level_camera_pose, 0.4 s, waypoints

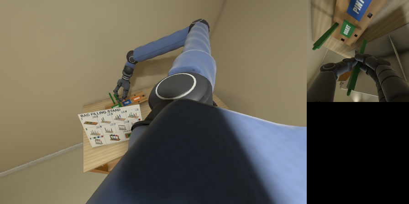R -292 663 547, -41 79 -46, 84 13 -53, 0, tips 0 -13 176, 15 0 174, -15 14 178. Base. Head -68 52. Camera 866, 0 79 61, 100 0 0
R427666387459579454584513447000t500500500i500500500m500500500 B500500500 E500500

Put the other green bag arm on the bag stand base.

R417676385457578456585519450000t500514494i500497499m500481491
